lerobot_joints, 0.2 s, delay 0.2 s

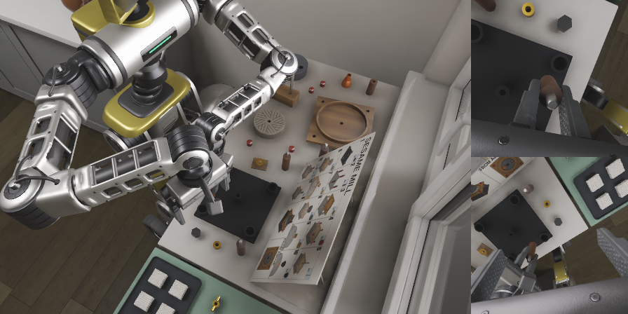R joints 99 51 -83 104 -81 102 -114, 429 -220 316, 0 0 -100, -18 -98 0, 110. L joints 64 4 -85 100 60 -83 22, 337 -119 127, 8 -25 -97, -95 -32 0, 23. Torso joints 464. Base. Camera 716 -427 1033, -36 40 -85, 78 62 -3
{"right_j1.pos": 99.2, "right_j2.pos": 50.5, "right_j3.pos": -83.4, "right_j4.pos": 104.4, "right_j5.pos": -80.9, "right_j6.pos": 101.6, "right_j7.pos": -114.3, "right_grip.pos": 100, "left_j1.pos": 64.4, "left_j2.pos": 3.5, "left_j3.pos": -85.0, "left_j4.pos": 99.7, "left_j5.pos": 59.6, "left_j6.pos": -83.1, "left_j7.pos": 21.9, "left_grip.pos": 21, "t1.pos": 464.1, "forward.pos": 0.0, "left.pos": 0.0, "turn_left.pos": 0.0}

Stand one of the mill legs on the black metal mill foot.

{"right_j1.pos": 99.2, "right_j2.pos": 50.6, "right_j3.pos": -83.4, "right_j4.pos": 104.4, "right_j5.pos": -80.9, "right_j6.pos": 101.6, "right_j7.pos": -114.3, "right_grip.pos": 100, "left_j1.pos": 62.8, "left_j2.pos": -3.3, "left_j3.pos": -87.2, "left_j4.pos": 90.3, "left_j5.pos": 59.1, "left_j6.pos": -79.2, "left_j7.pos": 14.8, "left_grip.pos": 1, "t1.pos": 464.2, "forward.pos": 0.0, "left.pos": 0.0, "turn_left.pos": 0.0}
